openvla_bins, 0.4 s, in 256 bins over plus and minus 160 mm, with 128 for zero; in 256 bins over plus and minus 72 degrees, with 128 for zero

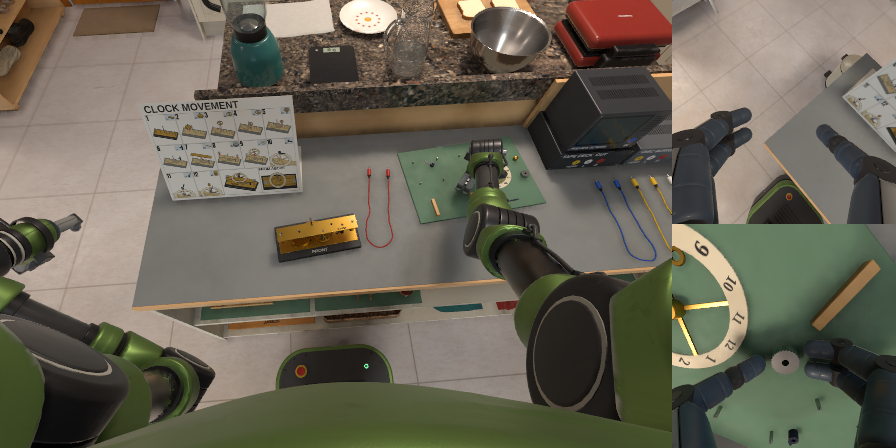R 431 -136 1062, 0 45 90, -58 73 -36, 35, tips 0 -26 129, 12 26 130, -12 26 130. L -560 35 638, -41 5 91, 66 -68 33, 67, tips 0 43 145, 12 -41 147, -12 -41 147. Base. Camera 902, 0 -44 -90

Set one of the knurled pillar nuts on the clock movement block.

128 128 128 128 128 128 57 128 128 129 128 126 128 128 125 128 128 128 128 128 128 128 134 128 128 128 128 128 128 128 128 128 128 128 128
